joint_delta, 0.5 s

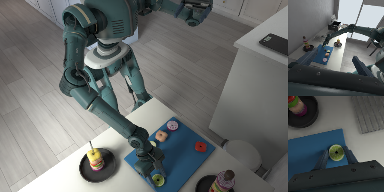R joints 82 43 -114 59 -94 33 27, 652 -390 30, 51 -2 -86, -5 -100 0, 50. L joints 55 39 -16 116 -71 80 -24, 403 98 436, 11 -93 -36, -99 -7 -12, 110. Torso joints 416. Base. Camera 829 -681 853, -45 52 -72, 75 66 0

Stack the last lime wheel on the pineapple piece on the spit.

R605579468636463558559497 L499500500501500500500500
